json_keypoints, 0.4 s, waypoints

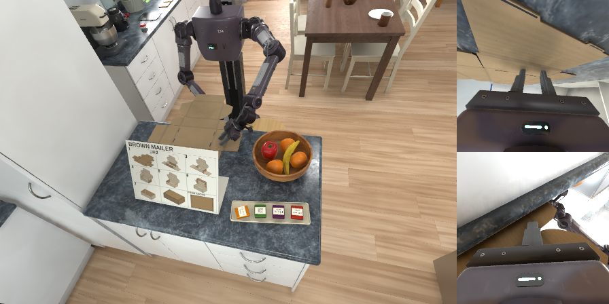R 545 62 889, 73 49 47, -56 83 0, 0. L 706 131 918, 28 -69 -67, 93 36 1, 31. Base. Camera 1482 475 1885, -57 -23 -79, -22 97 -13
{"right": {"points": [457.1, 2.7, 832.1, 550.6, 53.2, 888.7, 539.5, 69.8, 888.6]}, "left": {"points": [673.2, 213.9, 998.4, 729.9, 140.2, 918.4, 682.7, 121.9, 917.9]}, "base": [0.0, 0.0, 0.000]}

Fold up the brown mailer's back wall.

{"right": {"points": [454.4, 4.3, 909.8, 561.6, 51.7, 937.3, 552.0, 69.2, 937.3]}, "left": {"points": [671.3, 212.7, 984.3, 727.3, 140.0, 903.0, 680.1, 121.6, 902.7]}, "base": [-0.1, -0.1, 0.000]}
